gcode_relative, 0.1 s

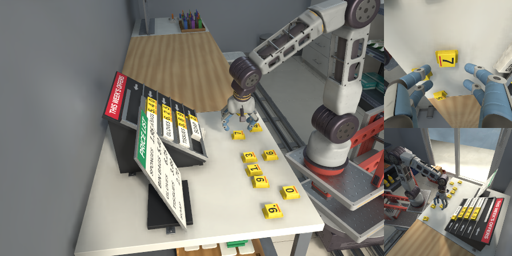R 662 -153 48, -16 -29 -94, 87 -50 1, 65, tips 18 -41 147, 18 40 147, -18 40 147, -18 -40 146. Base. Camera 1222 576 629, -38 -75 -55, -88 47 -4

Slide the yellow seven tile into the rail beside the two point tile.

G91 G1 X-1.1 Y-0.1 Z-7.9 A-0.1 B0.5 C0.5 S62.3
M100 (thumb) 1.0 1.9 0.0
M100 (index) 0.0 -1.6 0.0
M100 (middle) 0.0 -1.8 0.1
M100 (ring) 0.0 2.2 0.0
